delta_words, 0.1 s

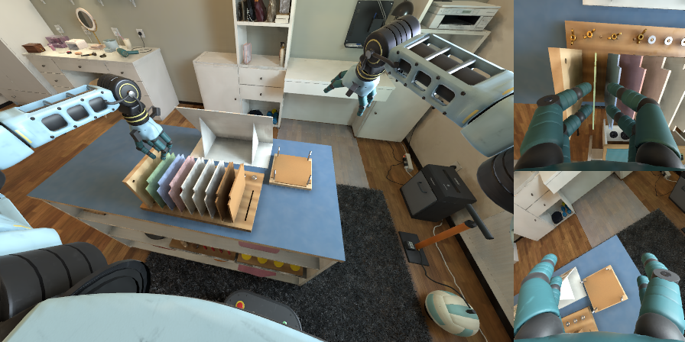R 293 268 542, 14 79 60, 76 30 -58, 112, tips 19 -66 131, 19 66 131, -19 66 131, -19 -66 131. L -339 418 438, 1 100 3, 99 -1 -16, 20, tips 19 18 131, 19 -18 131, -19 -18 131, -19 18 131. Base. Head 17 50. Camera 1424, 0 76 64, 100 0 0

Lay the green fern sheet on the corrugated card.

R right 0t500500500i500500500m500500500r500500500 L left 13 away 1 tipnear 2 cw 2 tipleft 1 close 1i500500500m500500500r500500500 B500500500
